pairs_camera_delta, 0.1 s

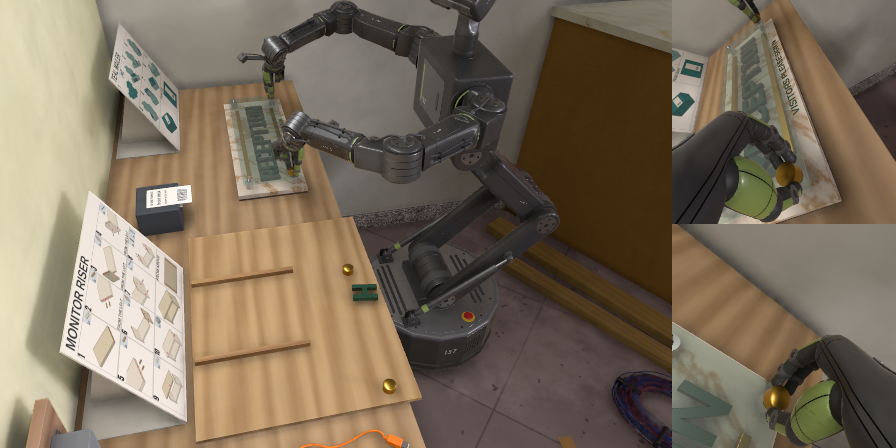R -227 -456 1944, -1 77 64, -20 -63 75, 19, tips 15 30 124, 24 64 125, 6 64 125, -10 43 56, -22 42 51. L -119 -156 1596, -1 76 65, 36 61 -71, 18, tips 16 -31 124, 23 -63 125, 6 -66 125, -10 -43 56, -22 -41 51. Base. Camera 984, 1 -76 -65

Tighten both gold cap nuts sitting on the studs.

R: position x=-1 y=+0 z=-1 rotation rx=-0.1 ry=+18.5 rz=+15.1 grip=-15 thumb thumb_x=+3 thumb_y=+13 thumb_z=-4 index index_x=-1 index_y=-7 index_z=-2 middle middle_x=+0 middle_y=-5 middle_z=-2 ring ring_x=+0 ring_y=+0 ring_z=+0 little little_x=+1 little_y=-1 little_z=+0 | L: position x=-3 y=-1 z=-2 rotation rx=+0.2 ry=+18.1 rz=+15.7 grip=-15 thumb thumb_x=-2 thumb_y=-16 thumb_z=-5 index index_x=-1 index_y=+8 index_z=-2 middle middle_x=+0 middle_y=+8 middle_z=-3 ring ring_x=+0 ring_y=+0 ring_z=+0 little little_x=+1 little_y=+1 little_z=+1 | base forward=+0 left=+0 turn_left=+0.0
